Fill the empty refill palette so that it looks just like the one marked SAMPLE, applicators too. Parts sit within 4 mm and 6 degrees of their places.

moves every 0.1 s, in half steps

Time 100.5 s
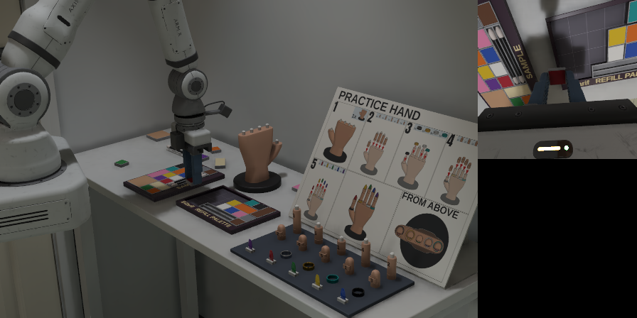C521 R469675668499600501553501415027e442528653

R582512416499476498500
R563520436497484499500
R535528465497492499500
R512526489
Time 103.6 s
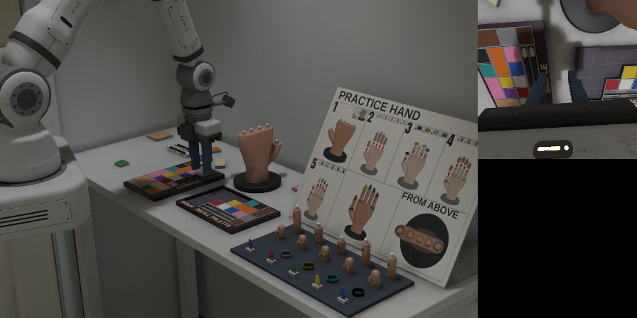C521 R471675684500600499565499424033e440532662

R482500629501494502500
R490502631501492502500
R499502631
R502506624502494499500
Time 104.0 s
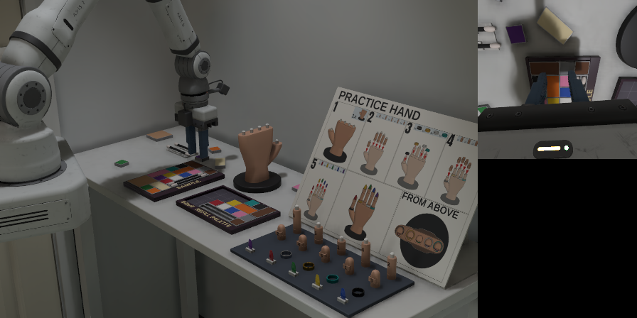C521 R468675716500600500569500428033e435539675

R503516614
R504524587500496500500
R503530546
R501524515503500501500
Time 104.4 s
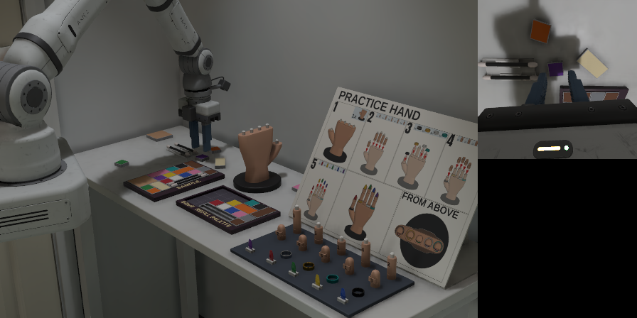C521 R469680734500600499571499430033e435549685

R499512503
hold
hold
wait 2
R502508499
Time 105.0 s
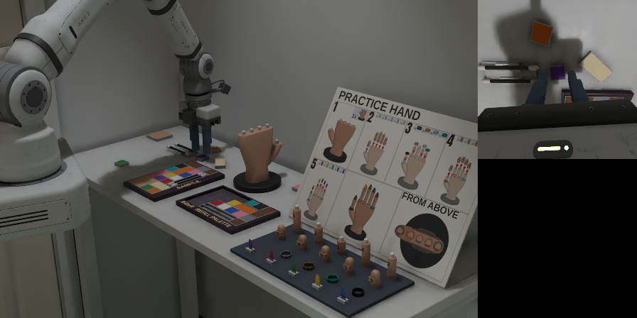C521 R469681734500600500571500429033e435550686

R503516501
R501518502
R500514500
hold
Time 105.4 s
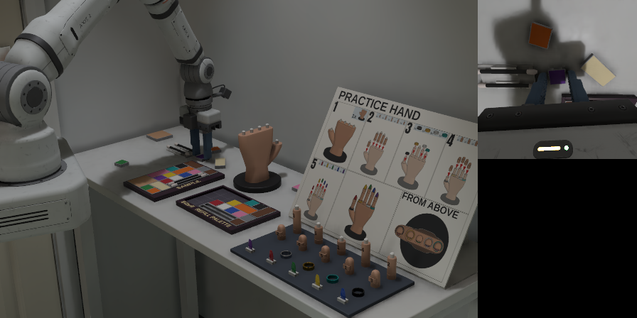C521 R469685734500600500571500430033e436553687

hold
hold
R500500500500500500492
hold
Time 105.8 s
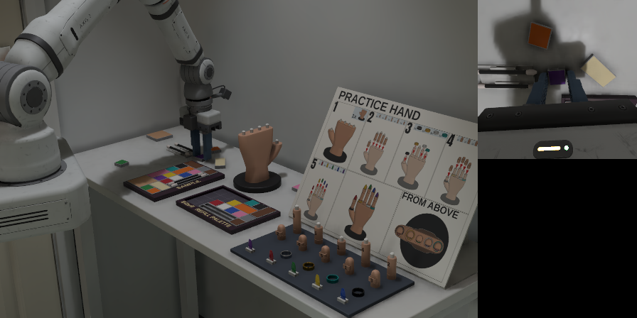C521 R469685734500600501571501430027e436553687

hold
hold
R499492498
R498480496
R498468480
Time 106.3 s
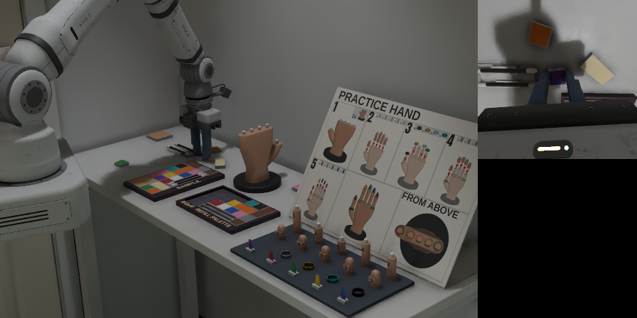C521 R469683734500600501571501430027e435552686

R499460453
R499462423500502500500
R497472399500506500500
R498486387
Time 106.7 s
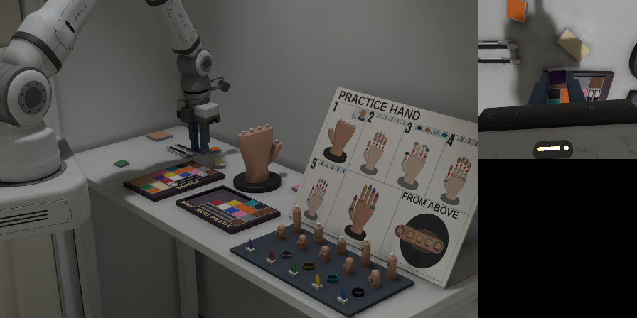C521 R469676719500600501570501428027e435541677

R497494383497506499500
R498496385497506499500
R501498385500506500500
R509500383500506500500
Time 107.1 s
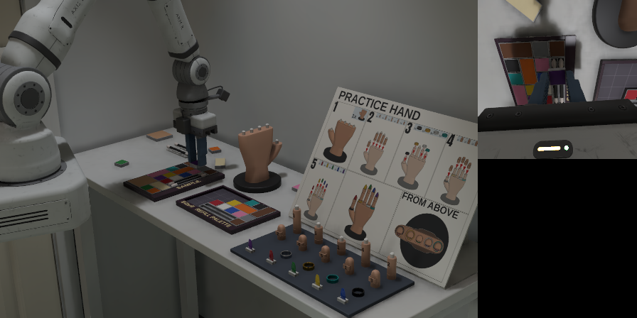C521 R468675698500600501567500426027e438533665

R519500385498506501500
R533500393498506501500
R551500401498506501500
R565504414499504498500
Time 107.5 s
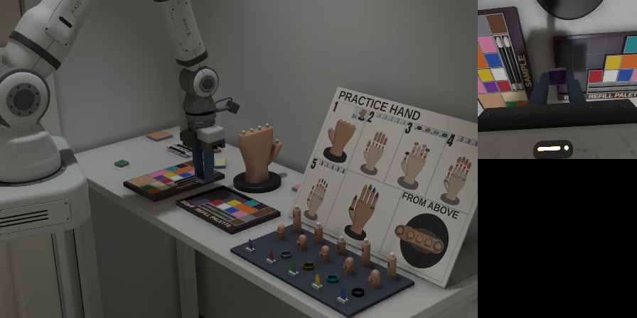C521 R475675671499600501563501423027e445530652

R568514433499504498500
R554520457
R530526479
R511520494
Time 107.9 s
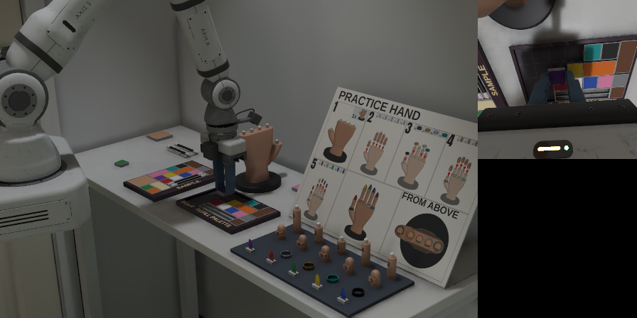C521 R485678661500600501562501421027e453534646

R502510499
hold
hold
hold
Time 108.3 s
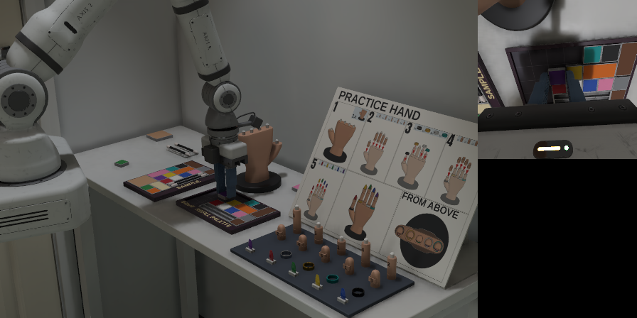C521 R486680661500600500562500421027e454535646

hold
R500502500
R500506500
R500510500
R500512500
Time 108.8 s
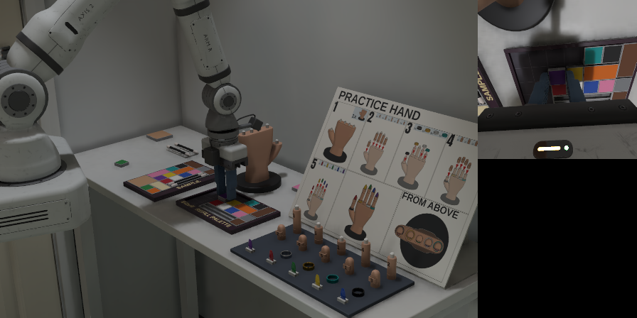C521 R486682661500600500562500421027e454536647

R501508497
R501506497
hold
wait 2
R500500500500500500538
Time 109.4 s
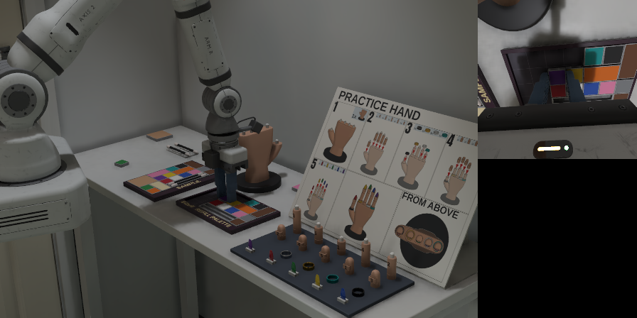C521 R486683660500600500562500421027e455537647

hold
hold
hold
hold
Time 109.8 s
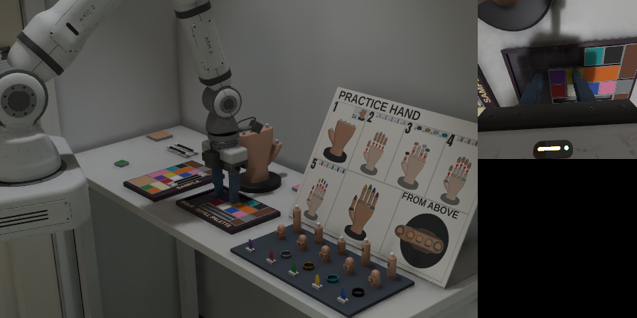C521 R486683660500600500562500421046e455537647

hold
hold
hold
R499492498
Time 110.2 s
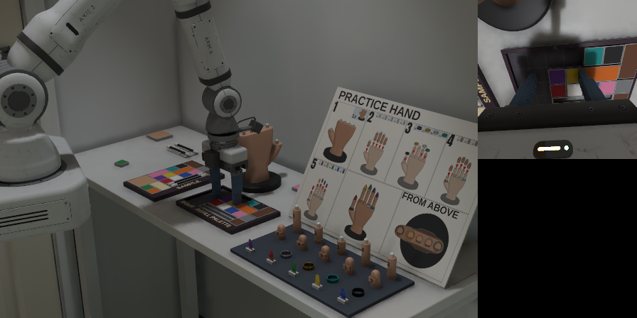C521 R486683660500600500562500421065e455537647

R499476498
R502450499
R502422499
R511400496
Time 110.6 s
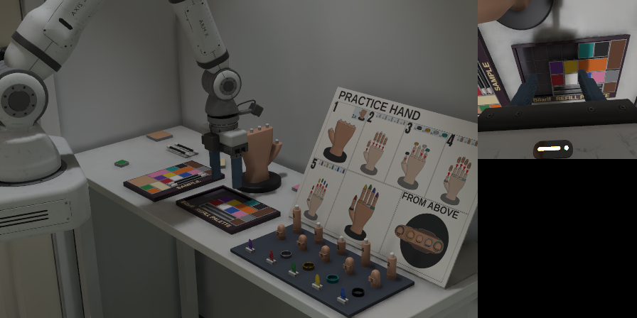C521 R486670660500600500562500421065e449530644

R524388494
R553404496
R589440504
R613470518499498503500
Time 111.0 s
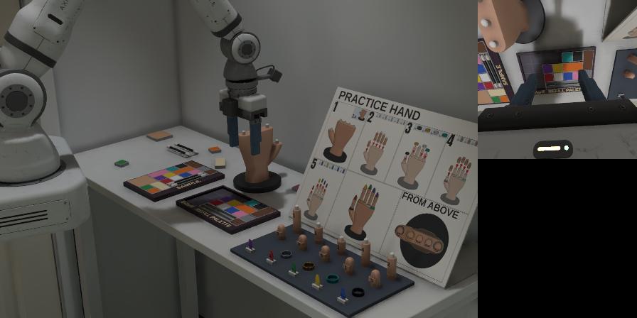C521 R500653660500600500562500422065e442523638

R617482539
R610494551500498500500
R601516556
R587550550
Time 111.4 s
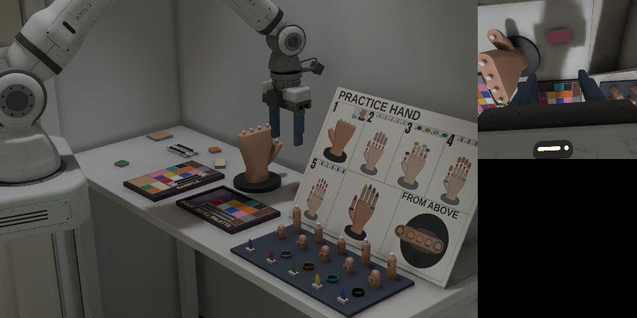C521 R523654670499600500563501422065e454534643

R564586538501498497500
R538606523
R517610511
R507590505
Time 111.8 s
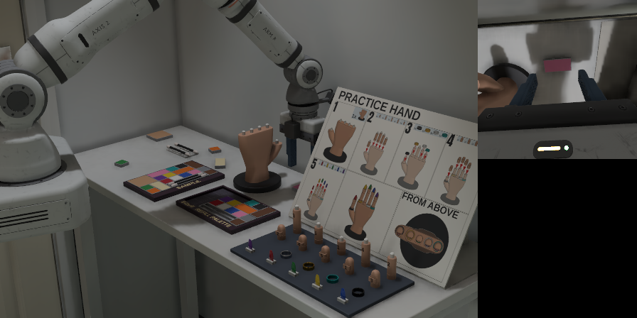C521 R531675674499600500564500423065e466552648

R501562502
R500532500
R499512498500500500500
hold
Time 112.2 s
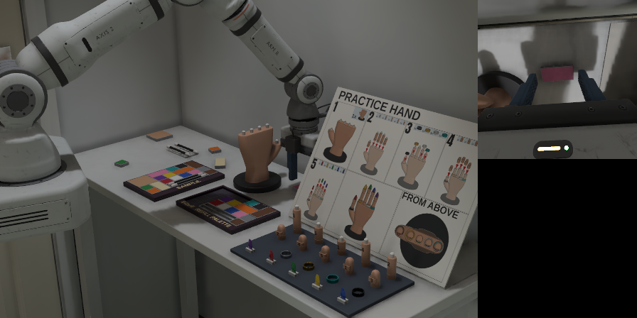C521 R531681674500600500564500423065e469557650

hold
R498500501
hold
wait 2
R499508498
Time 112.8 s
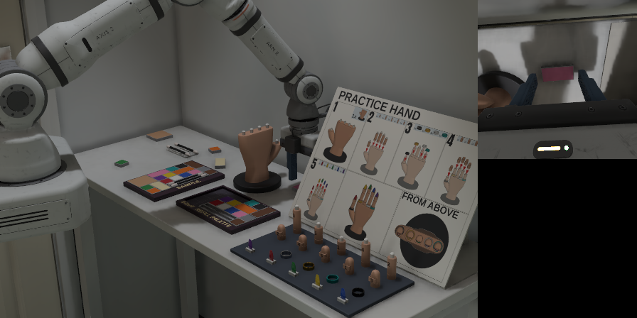C521 R531681675500600500564500423065e469557650

R499514498
R499516498
R500512500
R500508500
